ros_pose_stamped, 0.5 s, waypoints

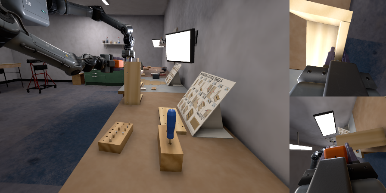R 488 -11 1174, 75 65 -6, -2 -7 -100, 46. L 545 265 1137, -7 -29 -95, -97 23 0, 22. Base. Camera 487 -873 1227, 16 95 -28, 99 -17 2
right_pose: {position: {x: 0.4882, y: -0.0106, z: 1.1741}, orientation: {x: -0.667, y: 0.289, z: -0.297, w: 0.620}}
right_gripper: {position: 0.0460}
left_pose: {position: {x: 0.5447, y: 0.2651, z: 1.1373}, orientation: {x: 0.612, y: -0.777, z: 0.093, w: 0.118}}
left_gripper: {position: 0.0218}
base: {forward: 0.0000, left: 0.0000, turn_left: 0.000}

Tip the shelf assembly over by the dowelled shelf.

right_pose: {position: {x: 0.4830, y: -0.0892, z: 1.1590}, orientation: {x: -0.766, y: 0.259, z: -0.313, w: 0.499}}
right_gripper: {position: 0.0360}
left_pose: {position: {x: 0.5465, y: 0.2656, z: 1.1388}, orientation: {x: 0.611, y: -0.777, z: 0.095, w: 0.118}}
left_gripper: {position: 0.0002}
base: {forward: 0.0002, left: 0.0000, turn_left: 0.000}
